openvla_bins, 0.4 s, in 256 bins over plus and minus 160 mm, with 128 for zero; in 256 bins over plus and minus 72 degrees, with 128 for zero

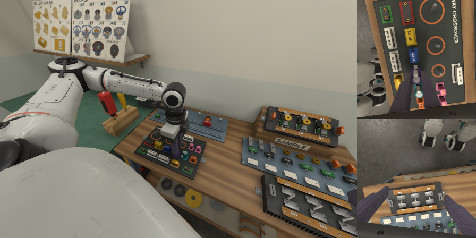R 364 165 171, 0 77 64, -75 -42 50, 128. L -9 128 515, 1 77 64, 42 -58 70, 20. Base. Head 41 40. Camera 471, 0 -77 -64

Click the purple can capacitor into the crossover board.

128 128 128 128 128 128 255 128 128 128 128 128 128 71 128 128 128 128 128
